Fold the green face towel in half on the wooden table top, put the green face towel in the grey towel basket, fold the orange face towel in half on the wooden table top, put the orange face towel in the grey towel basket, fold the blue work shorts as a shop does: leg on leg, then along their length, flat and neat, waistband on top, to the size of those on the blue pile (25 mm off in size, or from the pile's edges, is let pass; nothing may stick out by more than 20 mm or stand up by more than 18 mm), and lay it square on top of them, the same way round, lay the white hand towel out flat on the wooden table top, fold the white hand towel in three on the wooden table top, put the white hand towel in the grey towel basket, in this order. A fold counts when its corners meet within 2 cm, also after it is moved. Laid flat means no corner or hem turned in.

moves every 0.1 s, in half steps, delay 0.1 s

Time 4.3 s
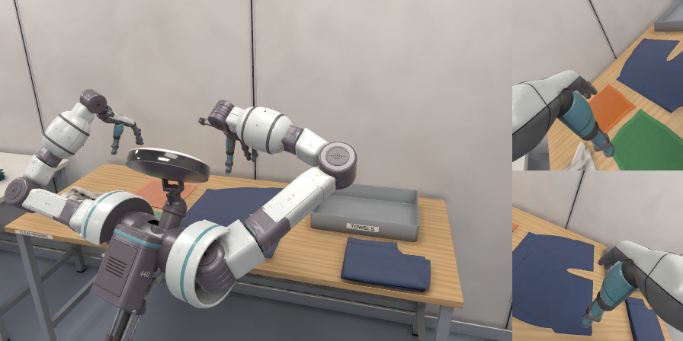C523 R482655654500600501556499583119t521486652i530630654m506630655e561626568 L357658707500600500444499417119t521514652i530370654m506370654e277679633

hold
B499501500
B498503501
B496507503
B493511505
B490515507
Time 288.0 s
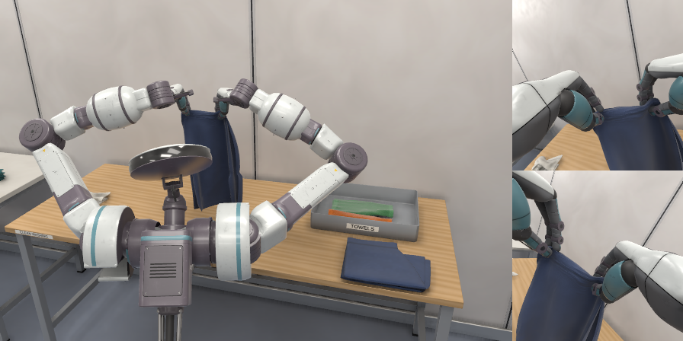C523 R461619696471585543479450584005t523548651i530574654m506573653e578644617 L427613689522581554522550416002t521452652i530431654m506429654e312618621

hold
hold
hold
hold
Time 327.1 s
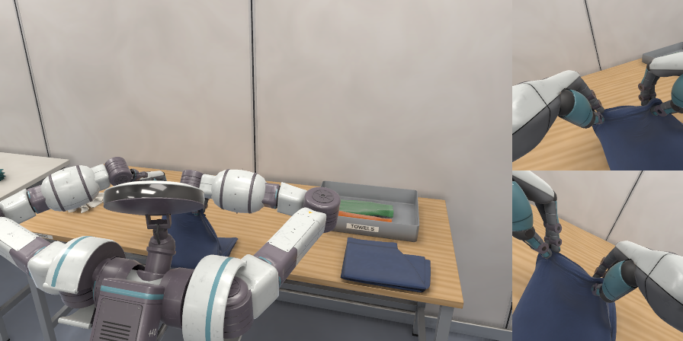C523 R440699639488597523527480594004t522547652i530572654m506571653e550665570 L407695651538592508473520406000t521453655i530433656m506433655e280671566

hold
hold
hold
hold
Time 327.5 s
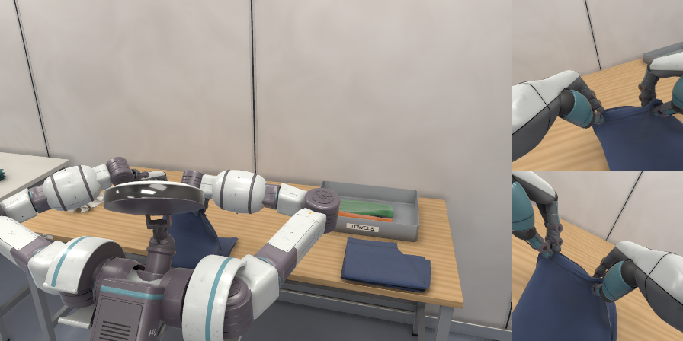C523 R440700640489597523527480594004t522547652i530572654m506571653e550665570 L408696653538592508473519406000t520453655i530433656m506433655e281671566

hold
R501504506499500502500 L499504504499498502500
R501510508 L501510508
R504516515497498500500 L504516515
R503520520 L505520521497498500500
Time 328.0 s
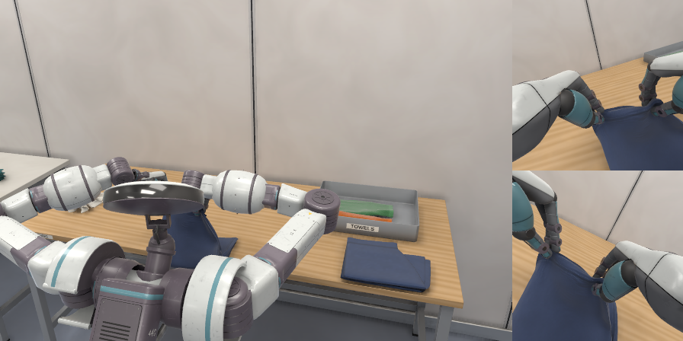C523 R440701641488597523527481594004t522547652i530572654m506571653e550666570 L408696654537592508474519405000t520453655i530433656m506433655e281671567

R502522521497498500500 L502522524
R503522520 L503524522497498500500
R504522518497498500500 L502524521
R504522518e503510500 L503524520499498502500
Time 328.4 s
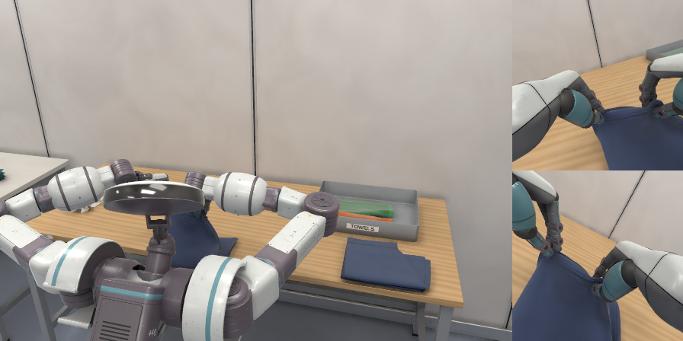C523 R441705645488597521526483595004t522547652i530572654m506571653e550669570 L408701658537593507474517405000t520453655i530433656m506433655e283672570

R503522520499498502500e500506500 L501524518
R503520520499498502500 L503524520497498500500
R503522517 L503524520
R503522517497498500500 L501526518497498500500
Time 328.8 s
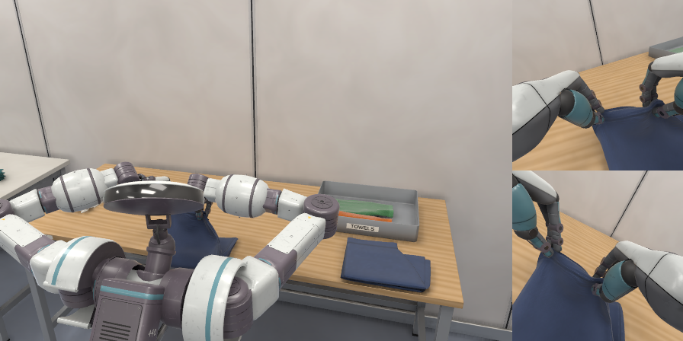C523 R441710649487597519525484596004t522547652i530572654m506571653e550671570 L409706662537593506475516404000t520453655i530433656m506433655e285672572

R503522517 L500526517
R503522517499498502500 L501524518499498502500
R503522517499498502500 L503524517499498502500e509496511
R504522515497498500500e499510502 L504524515497498500500e507494510
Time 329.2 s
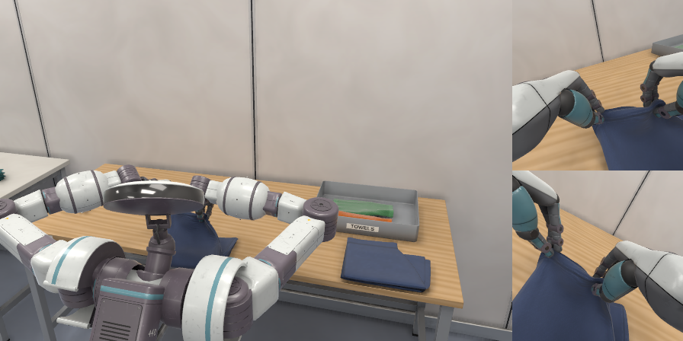C523 R442715652486597518523486596004t522547652i530572654m506571653e550674571 L409712666536593504476514404000t520453655i530433656m506433655e286673574

R502522514497498500500e496506502 L503524517
R501518516 L500524517498498499500
R502524514497498500500 L499528514497496500500
R501524513496498502500 L502528514
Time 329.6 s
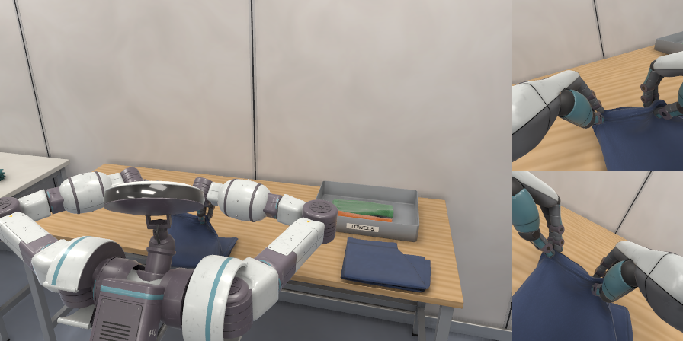C523 R442719656486598516522488597004t522547652i530572654m506571653e549676571 L410717669536593503477512403000t520453655i530433656m506433655e288673577

R502522514496498502500 L502528514497498500500
R502520514 L501528516496498502500
R501520513497498500500 L499528514
R501522513497498500500 L501528513497498500500
